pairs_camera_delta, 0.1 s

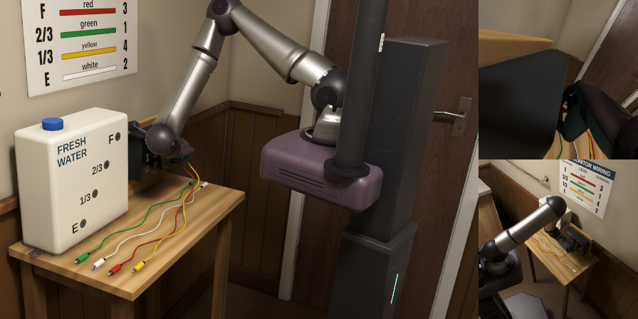R -205 14 1428, -23 66 71, 43 -59 69, 0, tips 16 37 105, 18 58 107, 7 45 63, -10 43 56, -22 42 50. Base. Camera 1420, 8 -93 -35

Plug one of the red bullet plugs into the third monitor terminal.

position x=-11 y=-2 z=+2 rotation rx=+0.0 ry=-0.3 rz=+0.2 grip=+1 thumb thumb_x=+6 thumb_y=+25 thumb_z=-18 index index_x=+6 index_y=-25 index_z=-20 middle middle_x=+0 middle_y=-1 middle_z=+0 ring ring_x=+0 ring_y=+0 ring_z=+0 little little_x=+0 little_y=+0 little_z=+0 | base forward=+0 left=+0 turn_left=+0.0
